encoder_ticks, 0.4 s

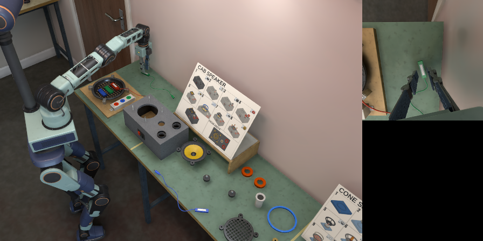R joints -30 80 25 24 -25 78 -83, 607 411 49, 0 1 -100, 83 55 0, 30. Torso joints 367. Base. Camera 124 -1408 1532, 26 64 -72, 93 -37 1
1703,2960,2330,2325,1767,2930,1104,30,367,0,0,2048

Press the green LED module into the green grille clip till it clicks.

1697,2990,2326,2304,1767,2919,1101,30,368,0,0,2048
